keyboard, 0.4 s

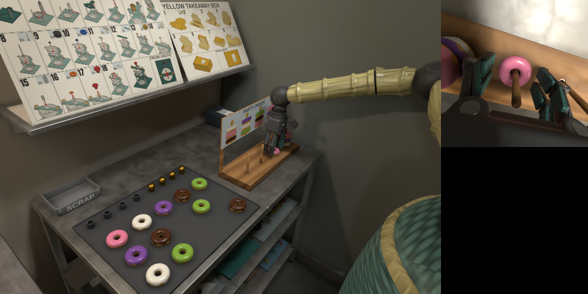R 251 589 1053, 0 100 -1, -63 -1 -78, 74. Base. Camera 647, 2 49 87, 100 -4 0

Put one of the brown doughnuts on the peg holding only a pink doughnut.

> a4 r66 s9
